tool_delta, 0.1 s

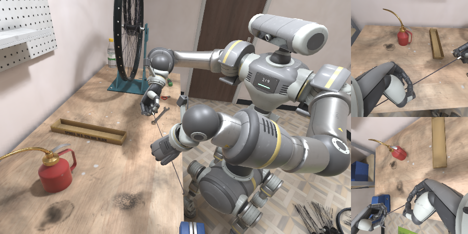R -32 330 518, 37 25 -90, -60 80 -2, 0, tips 15 31 91, 16 45 92, 6 36 58, -8 35 51, -18 34 47. L 23 368 398, 20 74 64, 86 -45 25, 0, tips 14 -33 90, 16 -43 91, 6 -37 57, -8 -34 51, -18 -34 47. Camera 1413, 7 54 84, 99 -13 0

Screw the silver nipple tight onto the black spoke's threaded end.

R499498500501500553501t501503498i501498498m500500500r500500500l500500500 L500500500t500498499i500503498r500500500l500500500
